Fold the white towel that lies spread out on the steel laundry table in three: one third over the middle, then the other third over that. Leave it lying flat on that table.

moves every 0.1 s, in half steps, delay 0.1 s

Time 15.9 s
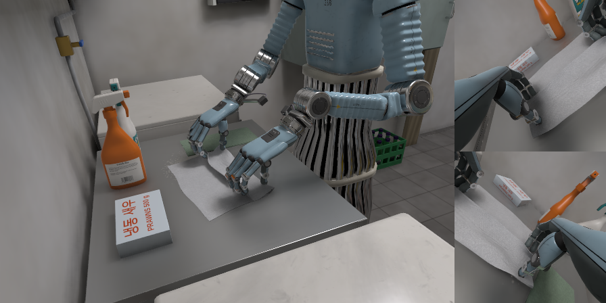C529 R479614460500600500417500444057t516551630i525625628m507624628r489625623l472628607e532573555 L506614410500600500593500538056t516448630i525375628m506375627r489375623l473372607e613578443

R487498492 L487500492t500499498
R479498488 L479498488
R475498488 L474496486
R468496486 L467496484
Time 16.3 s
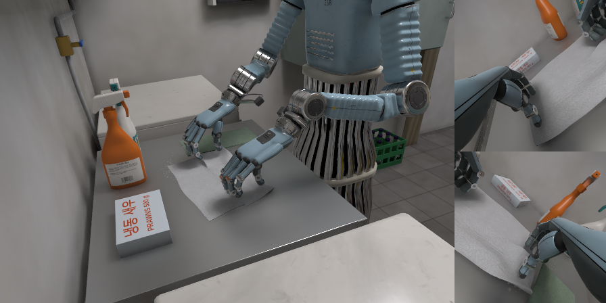C529 R475614458500600500417500444056t516553628i525625628m507625627r489626623l472628606e530571552 L502614408500600500593500538056t516447628i525375628m507374627r489374623l473371606e609577441

R462494481 L461494479
R456492477 L454492478
R451492474498502501500 L450490477500498500500
R444490473498506501500 L444490477500496500500
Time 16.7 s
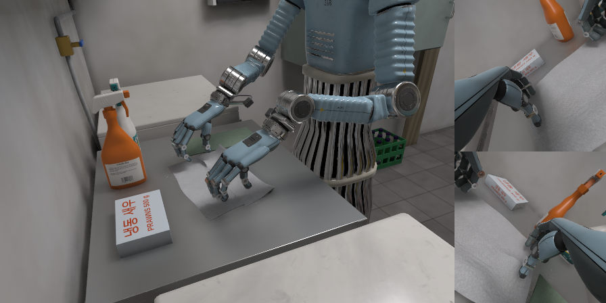C529 R466613453500600500417500445056t516553628i525625628m507625627r489626623l472628606e525567545 L492612403500600500592500538056t516447628i525375628m507374627r489374623l473371606e599576437

R442490471500506500500 L439490476498494501500
R449490473501506502500 L444490479498494501500
R459490480 L455490486
R478494491 L477494493501498502500
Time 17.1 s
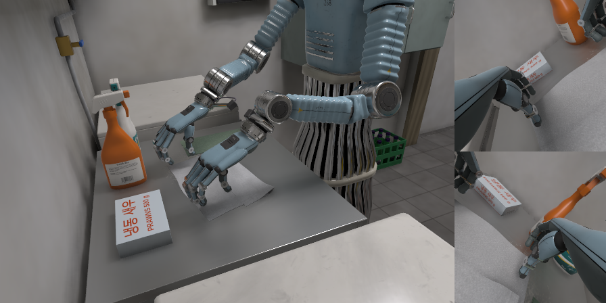C529 R455611448500600500415500448056t516553628i525625628m507625627r489626623l472629606e521562537 L481611399501600500591499541056t516447628i525375628m507374627r489374623l473371606e588574435

R495498498498502501500
L500498500498498501500
hold
hold
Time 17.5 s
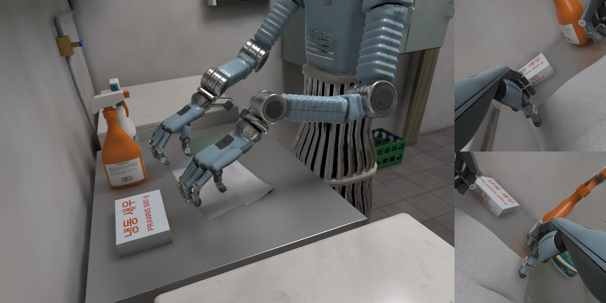C529 R454611447500600500414500449056t516553628i525625628m507625627r489626623l472629606e520560535 L479610398500600500591500542056t516447628i525375628m507374627r489374623l473371606e585574435

R499514503 L501516502
R499530503 L503532503
R500534500 L503536503
R500530500 L501532502
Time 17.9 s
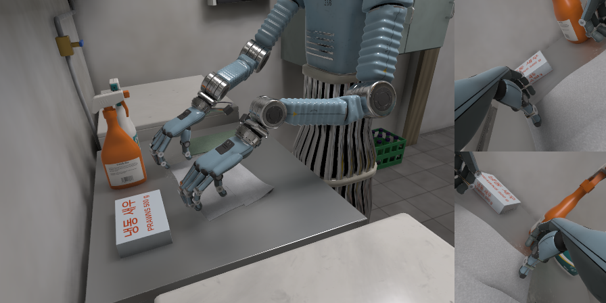C529 R453616447500600500414500449056t516553628i525625628m507625627r489626623l472629606e521561534 L479615399500600500591500542056t516447628i525375628m507374627r489374623l473371606e585574436

R502524499 L500526500
R501518502 L500518500
R501510502 L500510500
hold
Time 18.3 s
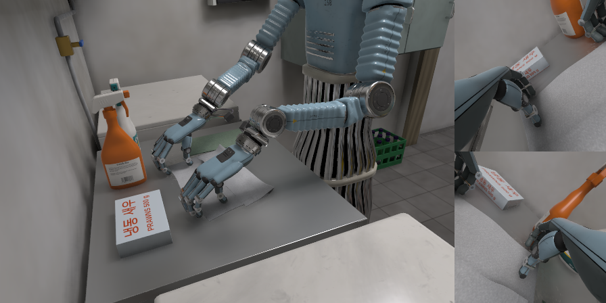C529 R453619447500600499414500448056t516553628i525625628m507625627r489626623l472629606e521561533 L479619399500600500591500542056t516447628i525375628m507374627r489374623l473371606e585574437

R501506502502500499500 Lt501500500
Re495498504
hold
R499506503t501500499
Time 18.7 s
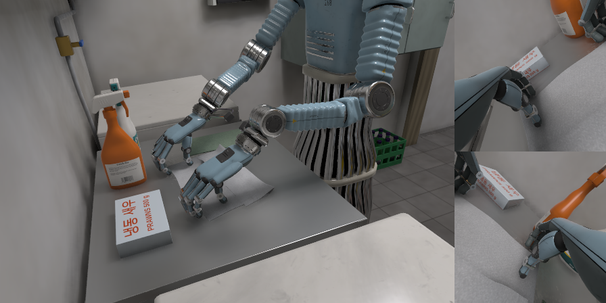C529 R454619447500600500414500448056t516553628i525625628m507625627r489626623l472629606e521561533 L479619399500600500591500542057t516448628i525375628m507374627r489374623l473371606e585574437

Rt501504499i500495500m500495500r500495500l500495500 L503508501t501495500i500505500m500505500r500505500l500505500
R501504504t500505500 L505506502t500495500
R504504505t500505500i500495500m500495500r500495500l500495500 L508506504i500505500m500505500r500505500l500505500
R504504505t500505500i500495500m500495500r500495500l500495500 Lt500495500i500505500m500505500r500505500l500505500
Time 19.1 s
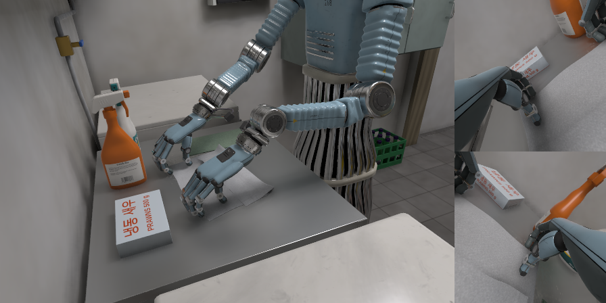C529 R454619447500600500414500448046t516558628i525620628m507620627r489621623l472623606e521561534 L480619399500600500591500542048t516444628i525379628m507379627r489379623l473376606e586575437

R504504505i500495500m500495500r500495500l500495500 L507506502i500505500m500505500r500505500l500505500
R504504505t500504499i500495500m500495500r500495500l500495500 L508506504t500496500i500505500m500505500r500505500l500505500
R506504504t500504499i500495500m500495500r500495500l500495500 L508506504t500496500i500505500m500505500r500505500l500505500
R506504504t500504499i500495500m500495500r500495500l500495500 L508506504t500496499i500505499m500505500r500505500l500505500
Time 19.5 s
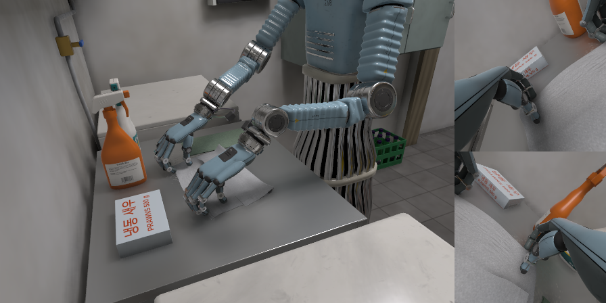C529 R455619448500600500414500448035t516563627i525614628m506615627r489615623l472617606e521562535 L481619400500600500591500542038t516440628i525386628m507386627r489385623l473383606e587575437

R506502504t500505499i500495500m500495500r500495500l500495500 L508506504i500505499m500505500r500505500l500505500
R506502504t500505501i500495500m500495500r500495500l500495500 L508504504t501497499i500505500m500505500r500505500l500505500
R506502504t500505500i500495500m500495500r500495500l500495500 L508504504t501495499i500505500m500505500r500505500l500505500
R506502504t500505500i500495500m500495500r500495500l500495500 L508504504t500495501i500505500m500505500r500505500l499505500
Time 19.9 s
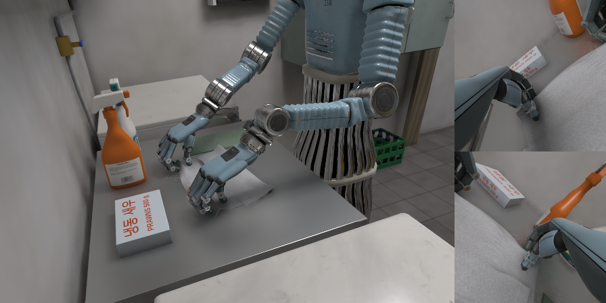C529 R456619449500600500414500448024t516568627i525609628m506609627r489609623l472611606e522563536 L482619400500600500591500542027t516435627i525391627m507391627r489391623l473388606e588575438

R504504505t500505499i500495500m500495500r500495500l500495500 L508504504t500495501i500505500m500505500r500505500l499505500
R504502505i500495500m500495500r500495500l500495500 Lt500495500i500505500m500505500r500505500l500505500
R504502505i500495500m500495500r500495500l500495500 L505504502t500495499i500505500m500505500r500505500l500505500
R506502504i500494500m500495500r500495500l500495500 L508504504i500505500m500505500r500505500l500505500
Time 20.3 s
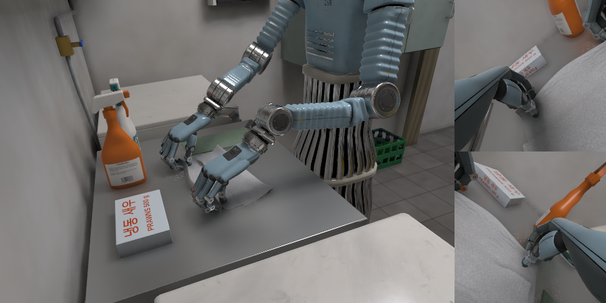C529 R457619449500600500414500448011t517575627i525602628m506602627r489603623l472605606e522563537 L483619401500600500591500542015t516429627i525398627m507398627r489397623l472395606e589576438

R506504504t500505500i500494500m500495500r500495500l501495500 L508504504i500505500m500505500r500505500l500505500
R506502504t499504500i500494500m500495500r500495500l501494500 L508504504t500499500i500505500m500505500r500505500l500505500
R506504504i500494500m500495500r500495500l500495500 L506504504t500495500i499506500m500505500r500505500l500505500
R504504505t500497500i499494500m500495500r500495500l500495500 L506504504i499506500m500505500r500505500l500505500
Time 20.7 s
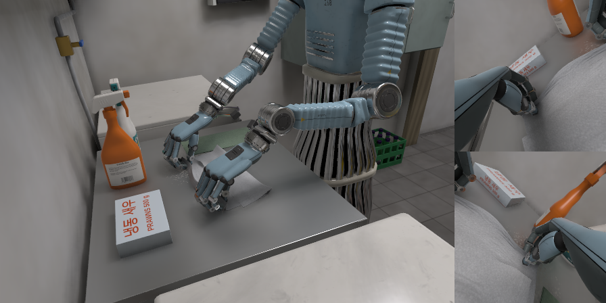C529 R458619450500600500414500448002t516577627i526596628m507597628r489596623l473597606e523564538 L484619401500600499591500542004t516424627i525404627m507403628r489404623l472402606e591576439

R504504505t500493501m500494499r500495500l500496500 L508504504t500498500i500506500m500506500r500505500l500505500
R503504503i499499499m500494499r500496500 Lt500502500i500502499m500501499
R503504501t501504498i499493498 Lt501489496i499504498m500503498
Rt501511495i498491497m499496498 Lt502482493i498507497m499505497r500501500
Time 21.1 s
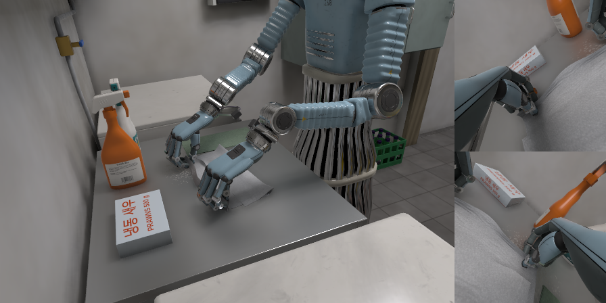C529 R459619451500600500414500448003t516572627i525592627m507591627r489591623l472593606e523565539 L485619402500600500591500542001t516424627i525407627m507405628r489409623l472407606e592576439

Rt502515493i497489496m499495498 Lt502479493i497510497m499507498
hold
R503494503499500503500i498491497 L503492501499500503500
R503480503496500508500 L505480502496500508500t503479492i498512497m500510498
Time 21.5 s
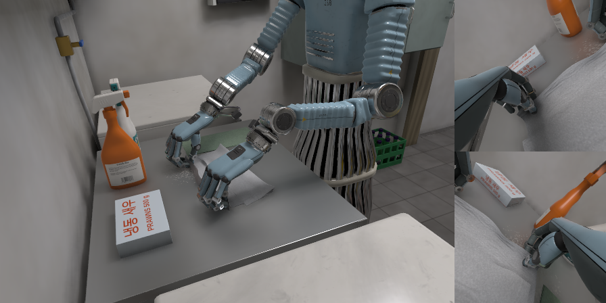C529 R459619451500600500414500448000t515574626i524590627m506591627r489590623l472593606e524565539 L485619402499600499591501542000t515422626i524407627m506405627r489410623l472407606e592577439

R508468506491500516500 L510468505493500515500
R516464509487500523500 L516464509489500523500
R522468514486500528500 L522464514486500528500
R526470514484500529500 L528468514484500529500
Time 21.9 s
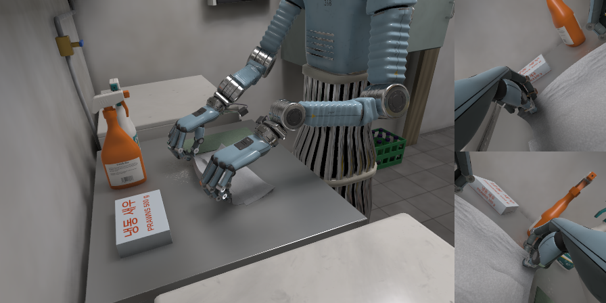C529 R461612452484598492416482449000t516574626i524589627m506591627r489590623l472593606e530570546 L488611403484598491589518542000t516422627i526408627m508405627r489410623l472407606e601579444

R530476515484500529500 L530476515484500529500
R534484518486500528500e550526534 L534482518486500526500
R534490518489500523500e546522529 L534490518489500523500
R530494515491498516500 L531496517491500518500
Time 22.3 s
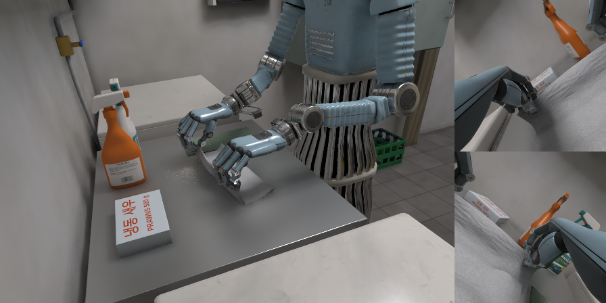C529 R467607455465592482421461452000t516574626i524589627m506591627r489590623l472593606e540576553 L494607406465592481583539539000t516422627i526408627m508405628r489410623l472407606e612580454

R520498508494500508500 L520500510495500510500
R508500504498500505500
L500500500
hold
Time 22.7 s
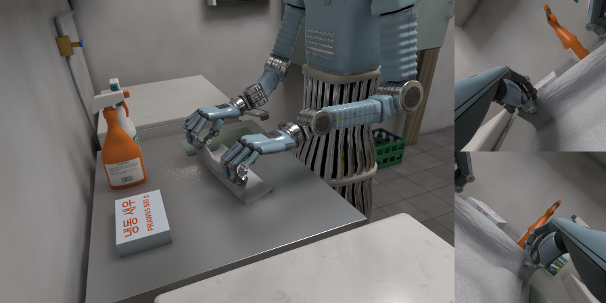C529 R470607456461590479424456453000t516574626i524589627m506591627r489590623l472593606e544578555 L496607407461590479582544538000t516422627i526408627m508405628r489410623l472407606e615580457

hold
hold
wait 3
R513502508493500498500 L515502506506500504500
R526504514484500495500 L529504509512498511500
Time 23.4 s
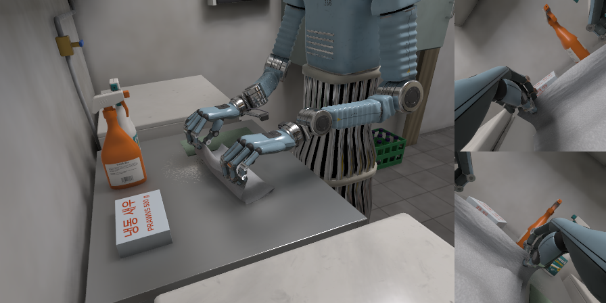C529 R470607456461590479424456453000t516574626i524589627m506591627r489590623l472593606e544578555 L496607408461590479582544538000t516422627i526408627m508405628r489410623l472407606e615580457

R534510520479502494500 L535510511513498514500
R534516518479502494500 L535516511516500516500
R529520516480500496500e529506522 L531522511515500514500
R521520512482500496500e510502522 L524522509515500512500
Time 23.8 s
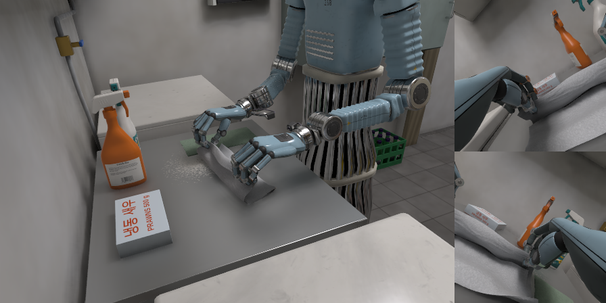C529 R476609460464588467421453460000t516574626i524589627m506591627r489590623l472593606e553580559 L503609410453587488577547543000t516422627i526408627m508405628r489410623l472407606e623579458

R515522512484500497500e503500516 L517520507512500511500
R511520509489500498500e501500510 L511518502509500508500
Re499500504 L507510502
hold
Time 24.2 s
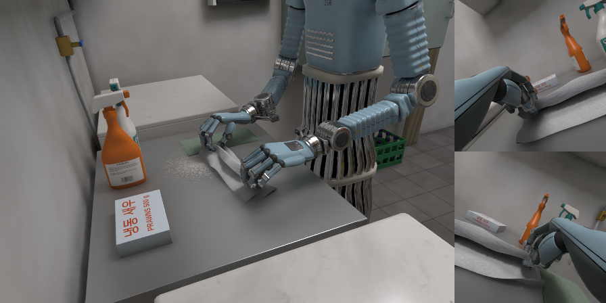C529 R480613461466584457420450466000t516574626i524589627m506591627r489590623l472593606e554581563 L507613412446584496573549547000t516422627i526408627m508405628r489410623l472407606e627578458

L500500500500500500500
hold
R500500500
hold
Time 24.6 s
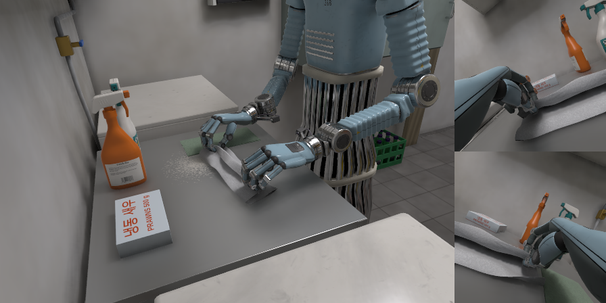C529 R480614461466584457420450466000t516574626i524589627m506591627r489590623l472593606e554581563 L507613412446584496573549548000t516422627i526408627m508405628r489410623l472407606e627578458

Rt501509498i499498499m500501500r499505501l499504501 Lt502485495i498505499m498504499r499495501l499496501
R503500501t501496503i501515502m501514502r499516502l499512502 L503498501t501503501i501487502m499488501r499481501l499485503
Rt501486503i502525502m501529501r500531500l500523502 Lt501519502i500472501m499478501r500473501l500473501
R503500503t500478501i501527501m500525500l501528499 L503500501t500526501i500476501m500473499r500472499l500476500
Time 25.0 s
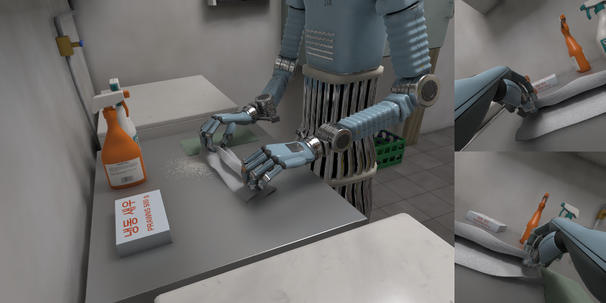C529 R481614461466584457420450466003t516575627i525593627m506596628r488597624l471598608e554581563 L507613412446584496573549548001t516421627i526405628m507402628r488403624l471401608e627578458

Ri499519499 L503502501t500518501i498481499l501486499
R503500501t499485499i499513499m500509499r500508499l501512497 L503500503t499514500i499490499r500491498l501490498
R507498502499500498500t500497500i499507499 L506498504m500497500l501493498
R511496507503500497500 L511498507501500496500t500500498i500498499
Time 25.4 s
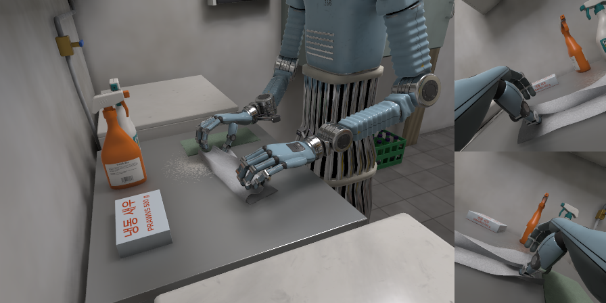C529 R481613462466584457420450466057t515550631i525624628m507623628r489624623l473627606e555581564 L508613412445584496573550548057t515449631i525376628m507375627r488374622l472374607e628578458

R514494510505498496500t501504497m500501500 L516494509501502491500t501496497
R518490509506498494500t501501499 L518488511501502491500t501497499
R520482510510498492500 L518482511501502489500
R522474509510496492500 L518474511500504487500
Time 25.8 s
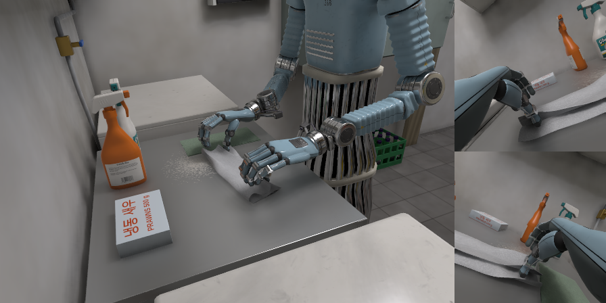C529 R485612464470587460418455463055t516554628i525625627m507625627r489626623l473628606e555580568 L511612415451587497576544547055t516447628i525375627m507375627r488374622l473371606e632576459

R518464511512496492500 L520464508501504485500
R513458513514498491500 L521458506501502485500
R506452517513498489500 L520452497501502485500
R501448523513496489500e453482522 L522448490501504483500
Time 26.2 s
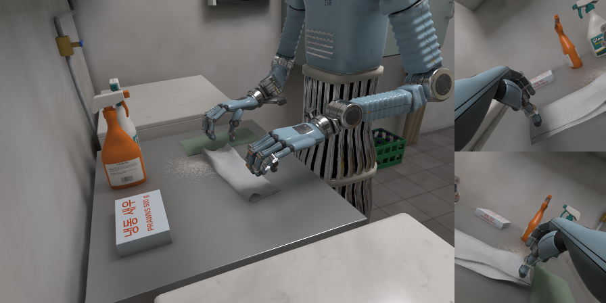C529 R489604467477592468417465458055t517554628i525625627m507625627r489626623l473628606e550579572 L516604416461592499582535546056t516447628i525375627m507375627r488374622l473371606e637574456

R498450524513496489500e451480519 L518450485501504483500
R495460523512498492500e460482514 L513458483501502485500
R495474516507498496500 L508474487501502491500
L504490494
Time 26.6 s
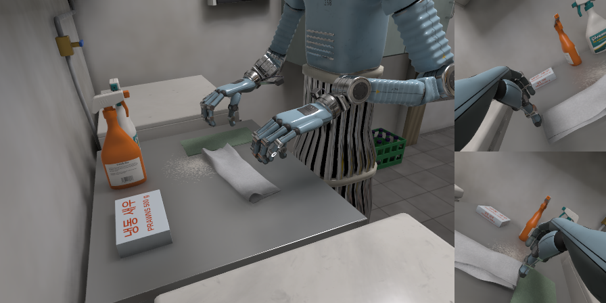C529 R489595472484596475416474453055t517554628i525625627m507625627r489626623l473628606e542575575 L520595413471596500586526545056t516447628i525375627m507375627r488374622l473371606e638571448

hold
R500498500 L500498500
hold
hold
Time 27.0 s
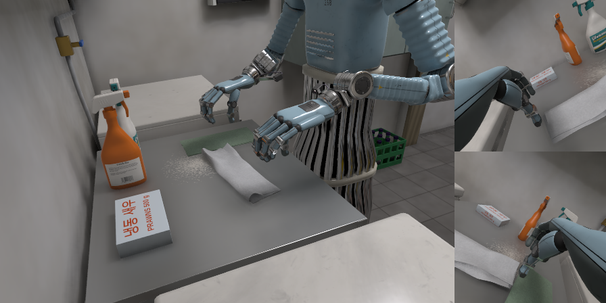C529 R488594473485596476416475452055t517554628i525625627m507625627r489626623l473628606e541575576 L521594412472596500586525544056t516447628i525375627m507375627r488374622l473371606e639570446

hold
hold
hold
hold
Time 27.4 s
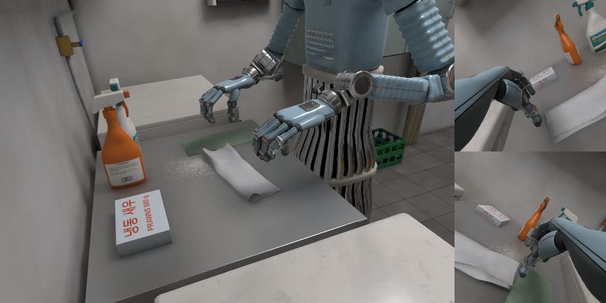C529 R488594473485596476416475452055t517554628i525625627m507625627r489626623l473628606e541575576 L521594412472596500586525544056t516447628i525375627m507375627r488374622l473371606e639570446

hold
hold
hold
hold
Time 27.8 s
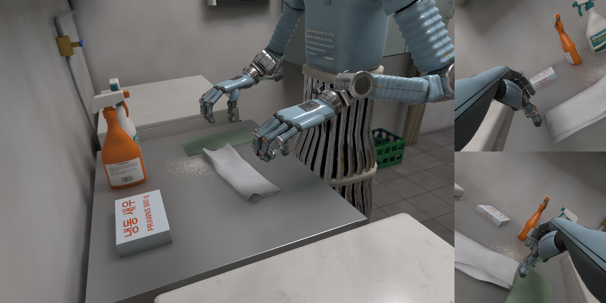C529 R488594473485596476416475452055t517554628i525625627m507625627r489626623l473628606e541575576 L521594412472596500586525544056t516447628i525375627m507375627r488374622l473371606e639570446

done
